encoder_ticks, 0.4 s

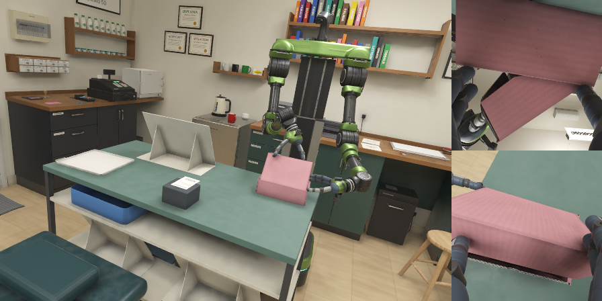R joints -20 8 112 30 -86 82, 580 -4 1038, 63 5 -78, 31 -93 19, 126, tips 0 -77 145, 12 74 147, -12 74 147. L joints 15 19 56 86 -63 166, 612 122 947, -1 -99 -16, 100 0 -8, 116, tips 0 68 145, 12 -66 147, -12 -66 147. Torso joints 712. Base. Camera 1935 104 1439, -91 -29 -29, -34 93 12
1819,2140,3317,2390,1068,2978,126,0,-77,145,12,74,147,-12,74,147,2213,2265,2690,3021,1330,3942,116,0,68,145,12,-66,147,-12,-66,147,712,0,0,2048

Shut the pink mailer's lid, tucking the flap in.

1769,2157,3254,2296,1040,3124,119,0,-72,147,12,73,147,-12,74,147,2211,2268,2680,3017,1332,3937,116,0,68,145,12,-63,147,-12,-66,147,711,0,0,2048
